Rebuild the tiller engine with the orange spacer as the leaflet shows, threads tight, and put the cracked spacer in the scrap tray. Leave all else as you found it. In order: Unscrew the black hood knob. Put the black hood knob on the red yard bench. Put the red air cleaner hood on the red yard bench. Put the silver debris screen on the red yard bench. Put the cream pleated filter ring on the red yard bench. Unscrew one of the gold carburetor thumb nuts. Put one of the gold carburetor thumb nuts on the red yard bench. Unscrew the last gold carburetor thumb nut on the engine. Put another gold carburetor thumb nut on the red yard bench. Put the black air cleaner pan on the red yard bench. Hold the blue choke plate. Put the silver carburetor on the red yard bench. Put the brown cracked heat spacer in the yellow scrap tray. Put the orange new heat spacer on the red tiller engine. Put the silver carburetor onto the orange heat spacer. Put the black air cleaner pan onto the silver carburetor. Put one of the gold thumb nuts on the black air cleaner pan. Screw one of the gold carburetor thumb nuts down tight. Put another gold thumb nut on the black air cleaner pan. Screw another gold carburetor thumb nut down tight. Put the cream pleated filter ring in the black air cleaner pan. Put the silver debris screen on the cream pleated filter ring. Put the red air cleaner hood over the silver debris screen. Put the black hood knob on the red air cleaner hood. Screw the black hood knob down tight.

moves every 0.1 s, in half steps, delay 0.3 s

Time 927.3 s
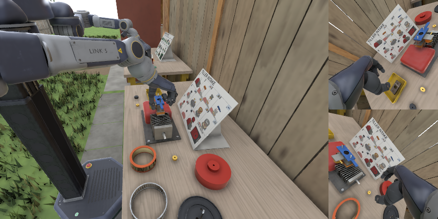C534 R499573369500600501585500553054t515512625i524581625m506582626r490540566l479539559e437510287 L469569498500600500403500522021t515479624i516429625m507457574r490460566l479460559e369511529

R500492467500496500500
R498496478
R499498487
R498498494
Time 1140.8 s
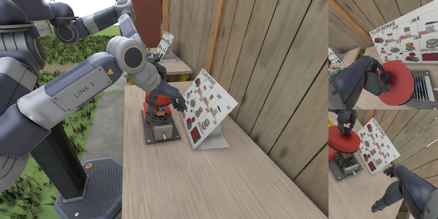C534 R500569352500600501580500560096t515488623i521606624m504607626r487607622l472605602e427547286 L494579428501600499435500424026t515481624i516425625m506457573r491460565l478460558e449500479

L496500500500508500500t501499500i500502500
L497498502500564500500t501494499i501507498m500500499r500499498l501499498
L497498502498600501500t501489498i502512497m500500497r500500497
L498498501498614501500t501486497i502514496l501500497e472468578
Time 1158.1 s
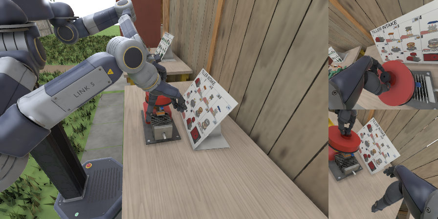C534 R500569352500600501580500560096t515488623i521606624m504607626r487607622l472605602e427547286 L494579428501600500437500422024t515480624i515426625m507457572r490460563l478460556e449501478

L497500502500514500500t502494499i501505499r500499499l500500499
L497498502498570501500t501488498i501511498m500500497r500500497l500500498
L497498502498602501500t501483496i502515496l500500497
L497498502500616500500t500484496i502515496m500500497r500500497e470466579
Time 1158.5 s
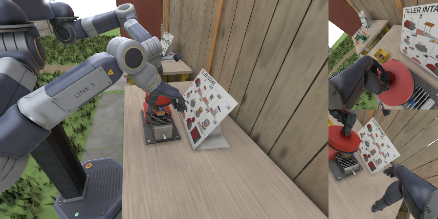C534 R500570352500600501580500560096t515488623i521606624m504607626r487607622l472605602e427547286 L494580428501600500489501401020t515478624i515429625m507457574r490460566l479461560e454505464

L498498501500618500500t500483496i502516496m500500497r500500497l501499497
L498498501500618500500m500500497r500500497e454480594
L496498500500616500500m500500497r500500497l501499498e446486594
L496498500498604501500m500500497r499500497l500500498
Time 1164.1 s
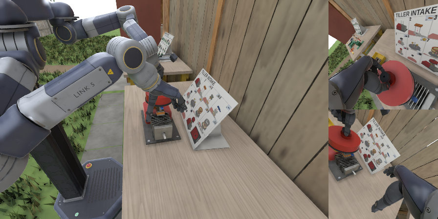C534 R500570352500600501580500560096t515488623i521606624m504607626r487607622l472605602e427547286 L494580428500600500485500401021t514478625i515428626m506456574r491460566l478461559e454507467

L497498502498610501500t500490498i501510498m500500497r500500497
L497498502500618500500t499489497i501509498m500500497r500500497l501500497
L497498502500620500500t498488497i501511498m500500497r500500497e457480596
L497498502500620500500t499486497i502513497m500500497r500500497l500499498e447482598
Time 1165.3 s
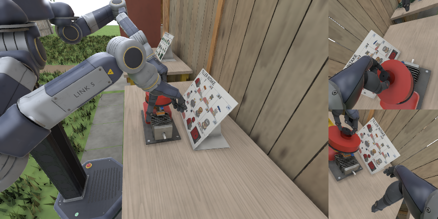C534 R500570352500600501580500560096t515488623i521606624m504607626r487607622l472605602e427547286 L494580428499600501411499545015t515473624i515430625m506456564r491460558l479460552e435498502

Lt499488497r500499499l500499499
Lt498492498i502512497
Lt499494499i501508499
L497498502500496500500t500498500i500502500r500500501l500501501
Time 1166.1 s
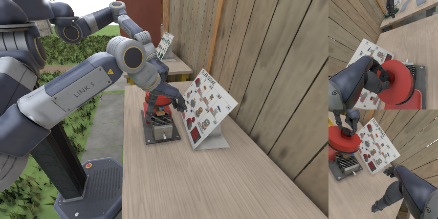C534 R500569352500600501580500560096t515488623i521606624m504607626r487607622l472605602e427547286 L494580428500600500420500560018t515475624i515429625m506455563r490459557l478459551e433501506

L499498503500420500500i500498500
L500498500500406500500t500502500m500500501
L499498498500402500500t500503500m500501505r500500503l500500501
L497498499500402500500m500502507l501502505e553510416
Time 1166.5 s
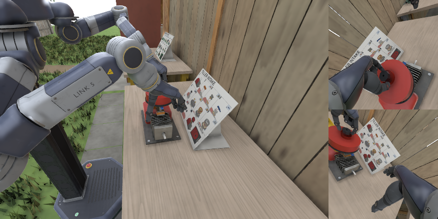C534 R500569352500600501580500560096t515488623i521606624m504607626r487607622l472605602e427548286 L494580428499600500402499522023t515478624i515425625m506455563r490459557l478459552e436506504

L497500499502402499500m500501507r500499505e548508412
L496502500503402501500t500495500i500505500m500500507r500500507l501501506e541506409
L496500500501402502500
L496498500500414500500t500495500i500506500e523518433
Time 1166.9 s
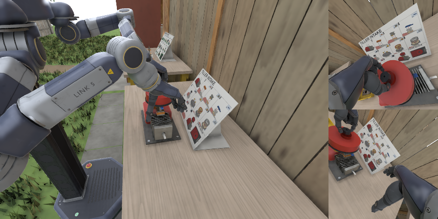C534 R500569352500600500580500560096t515488623i521606624m504607626r487607622l472605602e427547286 L494580428500600499413500450025t515481624i515425625m506457569r490460560l478460555e446509490

L496500500501456502500t500498500i500502500
L497500502501496502500t502493498i501508498m500500499r500500498l500500499
L497500502500522500500t503486496i502514496m500500497r500500497l500500497
L497500502500538500500t502484496i502516496r500500497l501500497
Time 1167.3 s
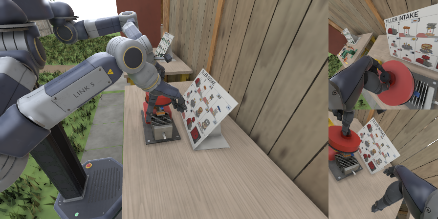C534 R500569352500600501580500560096t515488623i521606624m504607626r487607622l472605602e427547286 L494580428501600500461500408019t514477624i515429626m506457574r490460566l479461559e453512473

L498498501500552500500t501483496i502516496m500500497r500500497l501499497
L500498500500564500500m500500497r500500497e481480548
L498498501500568500500m500500497r500500497l500500498
L497498499498568501500m500500497r500500497l500500498e472482556
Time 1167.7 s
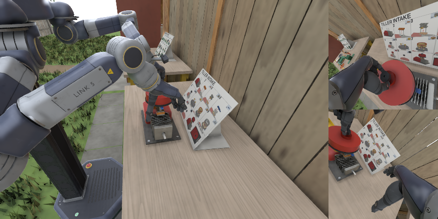C534 R500569352500600501580500560096t515488623i521606624m504607626r487607622l472605602e427547286 L494580428500600500444500417017t515476624i515431625m506457571r490460563l479461557e453511475

L497498499498568501500
L497498499499568498500m500500497r500499497l500499498
L497498499499568498500e464498559
L496498500498568501500
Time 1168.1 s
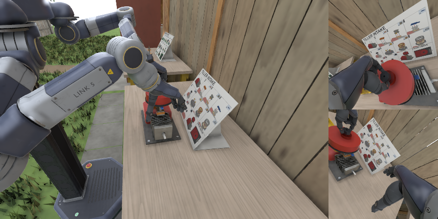C534 R500570352500600501580500560096t515488623i521606624m504607626r487607622l472605602e427548286 L494580428499600500410500455017t515475624i515431625m507457567r490460560l479460554e448507486

L494498499498566501500m500499498r499499499l500499499e463502550
L496498498499556498500
L496498498499532498500
Lt501485496m500499499r500499499l500500499
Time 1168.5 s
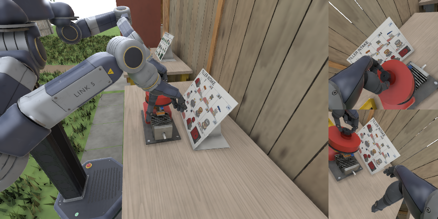C534 R500569352500600501580500560096t515488623i521606624m504607626r487607622l472605602e427547286 L494580428500600500400500506016t515475624i515430625m507457565r490459557l479459552e440507499

hold
hold
L494498499500498500500t501490498i502511498
L494498499500488500500t500498500i500503500
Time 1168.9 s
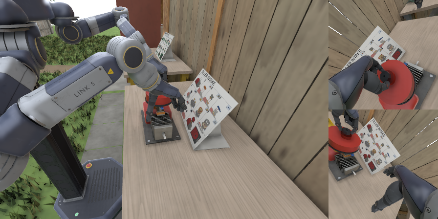C534 R500569352500600501580500560096t515488623i521606624m504607626r487607622l472605602e427548286 L494580428501600500403501526017t514475624i514430625m506455563r490458556l478458551e436507504

L494500499499458503500t500501500i500499500e524494470
L497500499499426503500t501502500i500498500
L498500501500408500500t501504500i500498500e551500427
L498500501502402499500t501504500i500497500
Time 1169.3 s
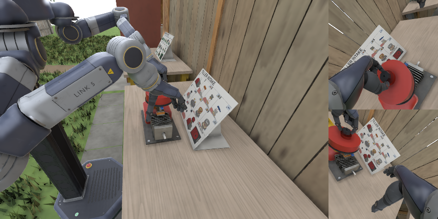C534 R500569352500600500580500560096t515488623i521606624m504607626r487607622l472605602e427547286 L494580428500600500402500518019t513475624i514429626m506455563r490457556l478458551e436507504

L499498503502400499500m500501501r500501501l500500501e549514414
L499498503502400499500t501496501i501506500m500502512r500502510l501503509e542516414
L498498504503402501500t501496500i501506499m500501511
L495498503503408501500t501491499i502510498m500500506r500500505l501501504e526524429
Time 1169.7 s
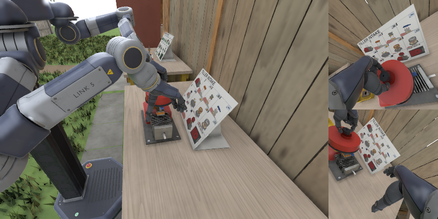C534 R500569352500600501580500560096t515488623i521606624m504607626r487607622l472605602e427548286 L494580428500600499412499453024t514479624i514425626m506455563r490457556l478458551e446507490

L497498502502446499500t500498500i500502500m500499502r500500502l500500502
L497498502502488499500t501493499i500508499m499500500r500500499l500499500
L495498503500516500500t502486497i501514497m500500497r500500497l500499498
L495498503500534500500t503483495i502518495l501500497
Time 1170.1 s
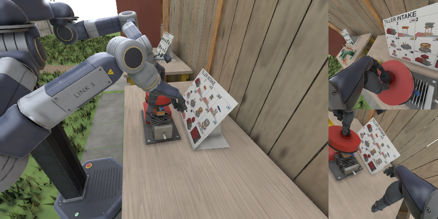C534 R500570352500600501580500560096t515488623i521606624m504607626r487607622l472605602e427548286 L494580428500600500460500408017t515475624i516431625m507457573r490459565l479461558e453512474

L497498502500550500500t502485496i502515496m500500497r500500497l501499497
L498498501500562500500t500486496m500500497r500500497l501499498e483482544
L498498501500568500500t499487497i502514497m500500497l500500498
L498498501500568500500t499488497m500500497r500499497l500500498e474482555
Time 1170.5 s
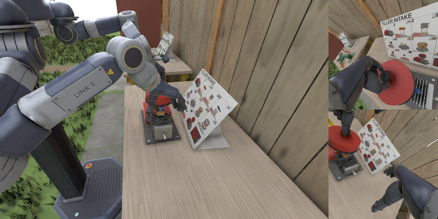C534 R500569352500600501580500560096t515488623i521606624m504607626r487607622l472605602e427548286 L494580428500600500446500416015t517474624i515431625m507457570r490459562l479461557e453511475

L497498502500568500500i502513497m500500497l500500498
L497498502499568498500t499490498i502512497m500500497r500499497l500499498
L496498500497568499500t498492498i501510497l500499498e462494560
L496498500498568501500t498493499i501509498m500499498r500499498
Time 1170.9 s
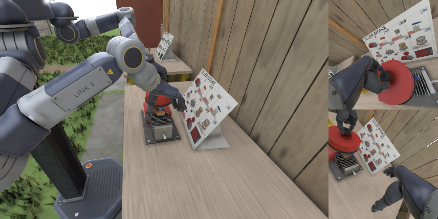C534 R500570352500600501580500560096t515488623i521606624m504607626r487607622l472605602e427548286 L494580428500600501412500453016t516474624i515431626m506456566r490459559l479460554e448508486

L496498500500566500500
L496498500500560500500t499491498i502511498e470504538
L497498502499536498500t499492498i502511498
L497498502497512499500t500494498i502510498
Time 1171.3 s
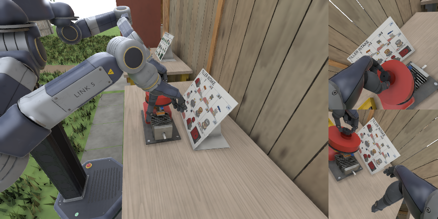C534 R500570352500600501580500560096t515488623i521606624m504607626r487607622l472605602e427548286 L494580428500600500400500504016t515475624i514431625m506456563r490458556l478459551e440506498

L496498500498502501500t499495499i501508498m500500501r499500501
Lt499496499i501507498m500500502l500500501
Li501506499m500500501r500500501
L496498500500496500500t500499500i500502500m500500499r501500500
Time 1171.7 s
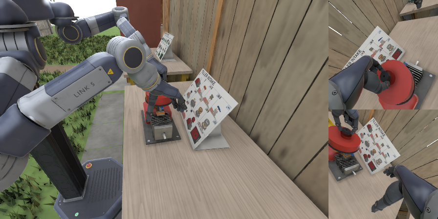C534 R500569352500600501580500560096t515488623i521606624m504607626r487607622l472605602e427548286 L494580428500600500403500526017t515474624i515430626m506455563r490458556l478459551e436507504

L496500500500488500500t500501500i500499500r501500499l500500499
L497500502500458500500t500502500i500498500r500500499e522496474
L498500501500428500500t500504500i500497500
L498500501500410500500t500505500i500497500e550500430
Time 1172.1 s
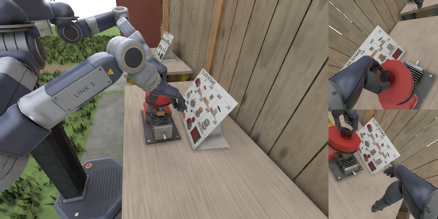C534 R500569352500600501580500560096t515488623i521606624m504607626r487607622l472605602e427548286 L494580428500600500403500524018t515475624i515429626m506455564r490458557l478459552e436507504

L498500501500404500500t500505500i500497500m500501505r500502503l501502502
L500498500502404499500i500499500m500500506r500502506l501503503e547512415
L498498501501404502500t500495500i500506500m500500510r500501509l501502508
L497498502501402502500e534522419
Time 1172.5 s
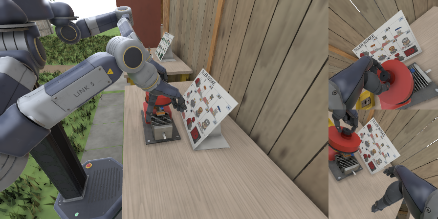C534 R500569352500600500580500560096t515488623i521606624m504607626r487607622l472605602e427547286 L494580428500600499405500469024t515479624i515425626m506456563r490458556l478459551e443507495

L497500502501410502500i500506500e525510424
L497500502502448499500i501505499
L497500502500490500500t502491498i502510497m500500498r500500498l500499498e502488484
L497500502500518500500t502485496i502516495m500500497r500500497l501500497e496482505
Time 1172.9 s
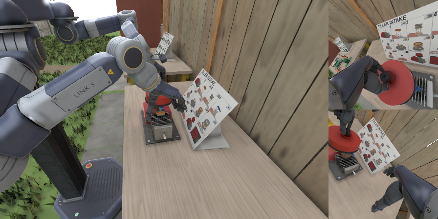C534 R500570352500600501580500560096t515488623i521606624m504607626r487607622l472605602e427548286 L494580428500600500449500414020t514477624i515429626m507456574r490460566l479462559e452511477

L497498502500534500500t502484496i502516496m500500497l501500497
L498498501500550500500i502516496m500500497r500500497l501500497
L498498501500562500500t500484496m500500497r500500497
L498498501500568500500m500500497l500500498
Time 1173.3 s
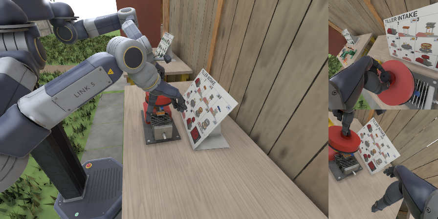C534 R500569352500600501580500560096t515488623i521606624m504607626r487607622l472605602e427547286 L494580428500600500454500411016t516475624i515432625m507456572r490460564l479461557e453508472

L498498501500570500500m500500497r500500497l500500498
L497498499500568500500
L496498500500568500500m500500497r499499497l500499498e467492559
L496498500498568501500
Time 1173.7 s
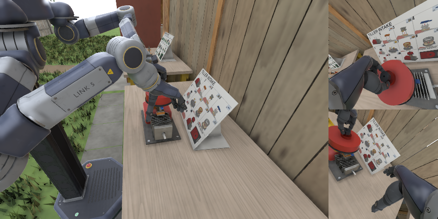C534 R500569352500600501580500560096t515488623i521606624m504607626r487607622l472605602e427547286 L494580428500600500418500442016t515475624i515432625m507456568r491460560l479461554e449506482

L496498500498568501500t500485496m500500497e461496558
L496498500499566498500t499486497m500499498r500499499l500499499
L496498500499560498500
L496498500498538501500t499487497i503515496r500499499l500499499
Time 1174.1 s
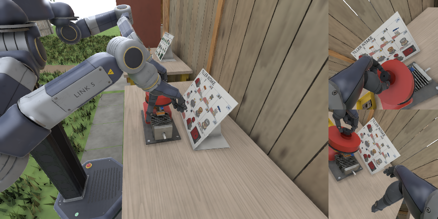C534 R500570352500600501580500560096t515488623i521606624m504607626r487607622l472605602e427548286 L494580428499600501400499490016t516475624i515431625m507456565r490459557l479460552e443505495

L497498499t498489497i502514496r500499499
Lt497490497i502513497
Lt496491497i502512497r500499499
Lt497493498i502509498
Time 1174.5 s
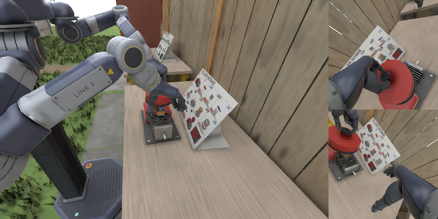C534 R500569352500600501580500560096t515488623i521606624m504607626r487607622l472605602e427547286 L494580428500600500403500526017t517474624i515431625m507455563r490458556l478459551e436506504

L496498500500498500500t499497500i500503500
L496498500500490500500t501500500i500499500r500501500
L496498500500460500500t500502500i500498500e523494469
L497500499500428500500t500503500i500497500
L498498501500410500500t500505500i500497500e548500431
